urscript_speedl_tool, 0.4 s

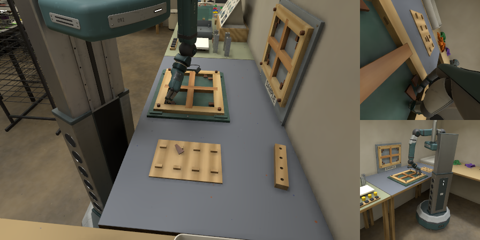R -47 538 836, -41 91 5, -12 0 -99, 13, tips 15 27 124, 16 66 125, 7 43 75. Base. Camera 1366, 1 62 79, 100 -1 0

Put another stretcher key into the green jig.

speedl(in_tool([0.006, -0.001, -0.001, 0.01, -0.02, 0.01]), a=5)
rq_move(222)
set_thumb([0.000, 0.000, 0.000])
set_index([0.000, 0.000, 0.000])
set_middle([0.000, 0.000, 0.000])
set_base([0.000, 0.000, 0.000])
